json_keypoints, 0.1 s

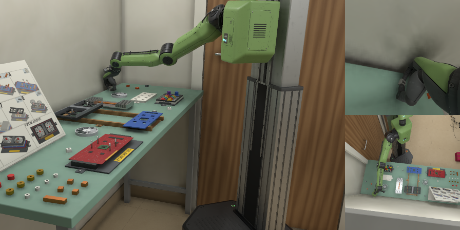R 471 -684 -1, -20 -10 -97, 35 -94 3, 5, tips 18 31 107, 18 60 108, 6 44 69, -10 40 61. Base. Camera 851 1318 454, -34 -90 -28, -94 34 3
{"arm": {"points": [494.9, -671.7, 115.7, 466.9, -672.5, -1.7, 475.7, -696.0, -1.0], "thumb": [18.0, 31.5, 106.7], "index": [18.0, 59.6, 108.5], "middle": [6.4, 43.5, 68.8], "ring": [-10.2, 40.2, 61.2]}, "base": [0.0, 0.0, 0.000]}

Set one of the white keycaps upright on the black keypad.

{"arm": {"points": [498.0, -672.1, 118.7, 469.8, -675.3, 1.7, 477.0, -694.0, 2.2], "thumb": [17.9, 36.2, 103.1], "index": [19.1, 53.5, 104.8], "middle": [6.4, 43.5, 66.2], "ring": [-10.2, 41.2, 58.6]}}
